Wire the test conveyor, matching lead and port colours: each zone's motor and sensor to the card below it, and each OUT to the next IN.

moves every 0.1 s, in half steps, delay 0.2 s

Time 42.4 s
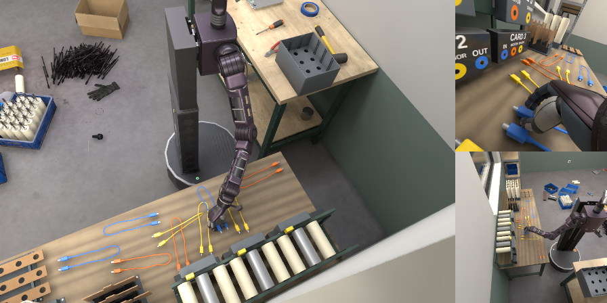C561 R517868354520591464413500451021t513522605i520556606m505556605r492534556l482533550e543814447

Rm500495500
Rt500506500i500493499m500495500
Rt500501499i500496499m500494499
Rt500500499i500498499m500496499
Rt501510497i499495498r500500499
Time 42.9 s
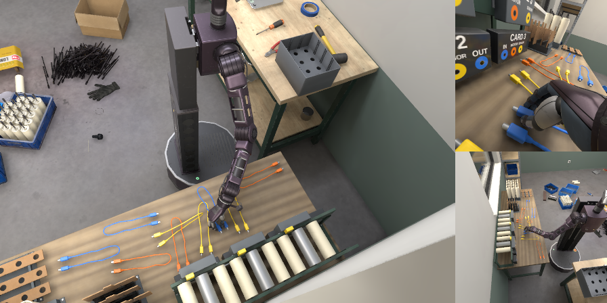C561 R517868354520591463413500451012t513526605i520550606m505551606r492534556l482533550e543814447

Rt502519494i499492497m499495497r500500497l501500498
Rt502525491i498489496m499492496
R499492502t502523491
R499476502t502522492r500500498l501500498
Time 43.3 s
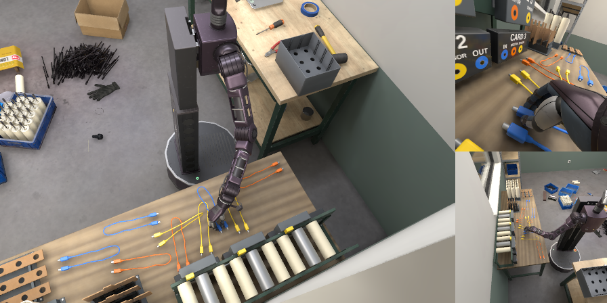C561 R518868354520591464413500451010t513527604i520550605m505550605r492534554l482533548e543814447

R499458502498500499500m500491496r500500498
R499440504497500497500t503521492r500500498l500500498
R497424503493500496500
R495408503489502494500i498488496r500500498l500500498
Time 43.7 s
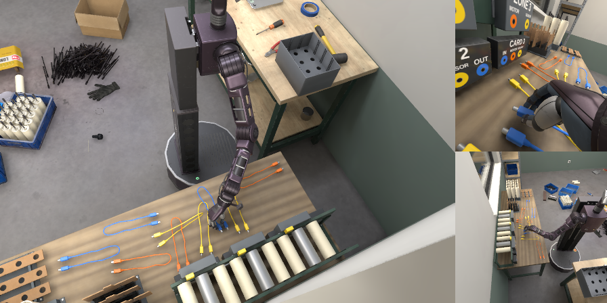C561 R517862354521591463413500451010t512528604i520550605m505551605r492533552l483533547e545814447

R493398502487502494500
R493390502486502491500
R493388502484502491500r500501498l500501499
R493388502484502491500
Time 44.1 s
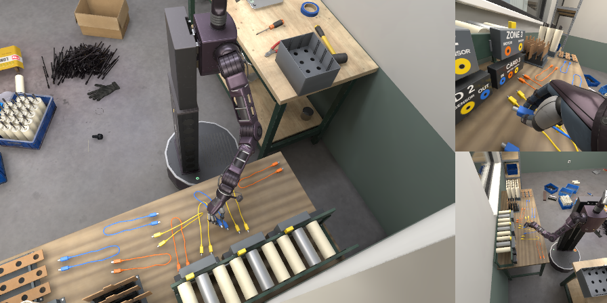C561 R516844354524587456412500452010t513528604i520550606m506551605r492533550l482533545e549813449

R493388502484502493500
R493388502484502493500
R493390502484502491500r500501499l500501499
R493390502484502491500
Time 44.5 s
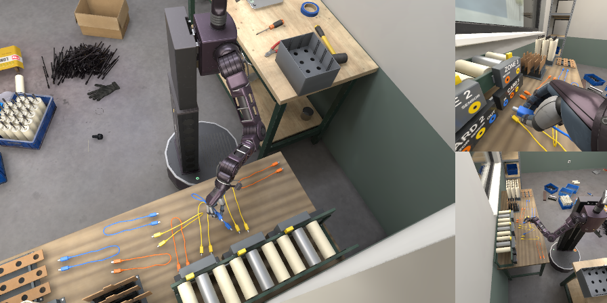C561 R515821354528579446412500453010t513528604i520550606m506551605r492534548l482534544e552809446

R493390502486502491500e521454461
R493388502485502493500e538430455
R493388502484500493500r499501499e548412455
R493388502484502493500e545404458
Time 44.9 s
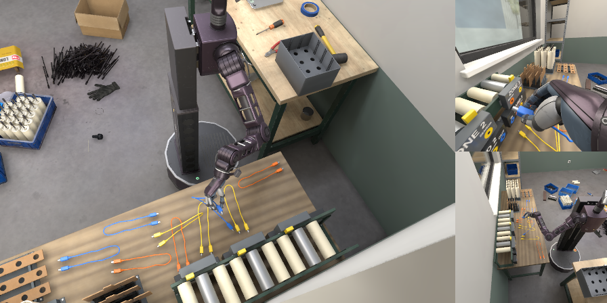C561 R514798353532571438411500454010t513528604i520550606m506551605r492535548l482535543e555802440

R493392502484502491500e535406463
R493392502486502491500e527410469
R493400502485502493500e516412471
R493412502487502494500e511424478
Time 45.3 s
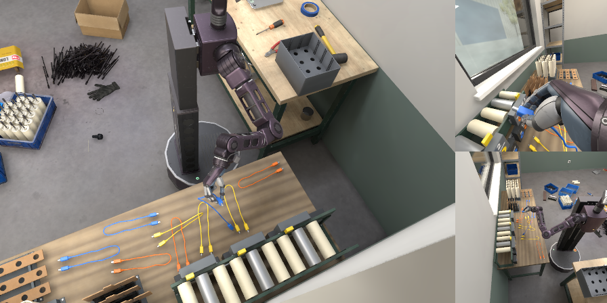C561 R512775353535562430411500455010t513528604i520550606m506551605r491536547l482535543e564784431

R495430503489500494500e507442485
R497446503490500497500e505458491
R499464502494500498500e502472494
R499482502e503488499
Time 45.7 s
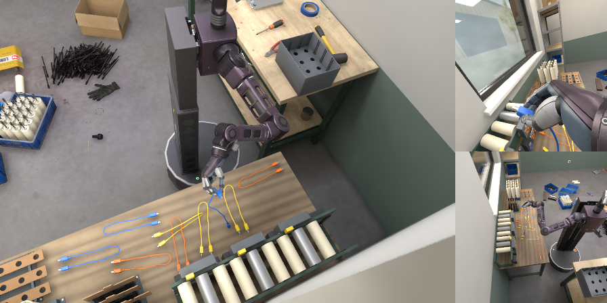C561 R511758353537555425410501456010t513528604i520550606m506551605r491536547l482535543e566768427

R501494503
hold
hold
hold
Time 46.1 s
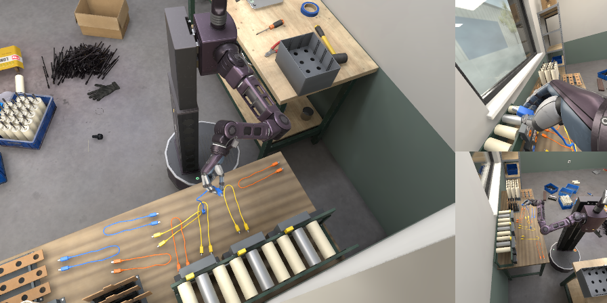C561 R511755353537553424410500456010t513528604i520550606m506551605r491536547l482535543e567765426

hold
hold
hold
hold
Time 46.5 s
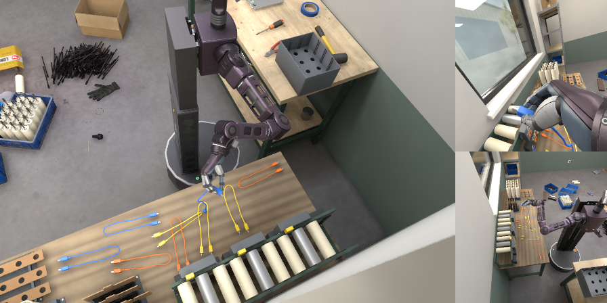C561 R511755353537553424410500456010t513528604i520550606m506551605r491536547l482535543e567765426

hold
hold
hold
hold
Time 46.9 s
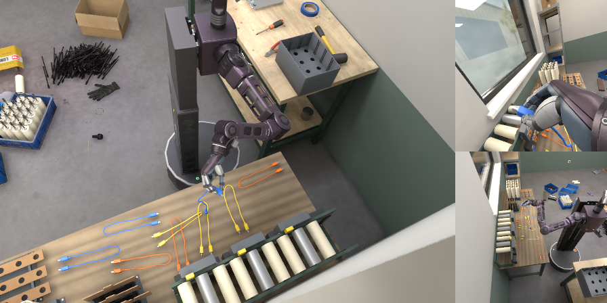C561 R511755353537553424410500456010t513528604i520550606m506551605r491536547l482535543e567765426

hold
hold
hold
hold
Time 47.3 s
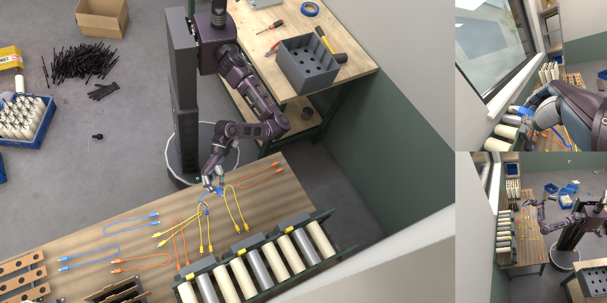C561 R511755353537553424410500456010t513528604i520550606m506551605r491536547l482535543e567765426

hold
hold
hold
Rt504521492i498488495
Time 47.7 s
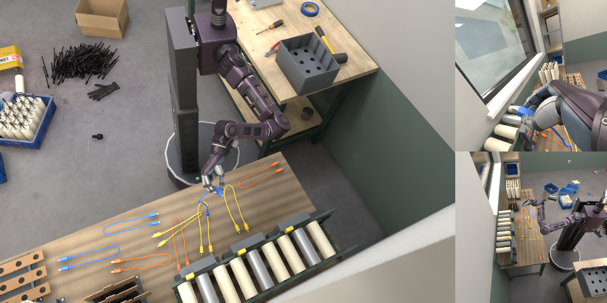C561 R511755353537553424410500456010t513528604i520550606m506551605r491536547l482535543e567765426

hold
hold
hold
hold
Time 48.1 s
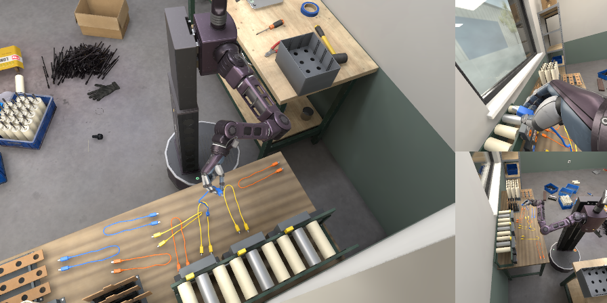C561 R511755353537553424410500456010t513528605i521549606m506551605r491536547l482535543e567765426

hold
hold
hold
hold
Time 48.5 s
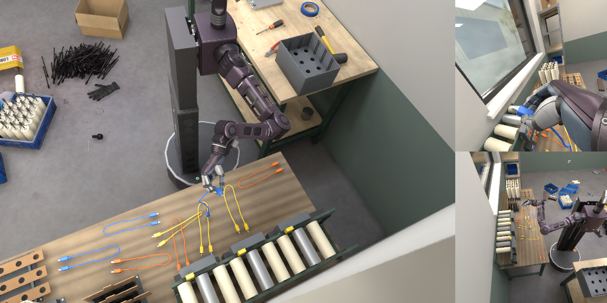C561 R511755353537553424410500456010t513528605i521549606m506551605r491536547l482535543e567765426

hold
hold
hold
hold
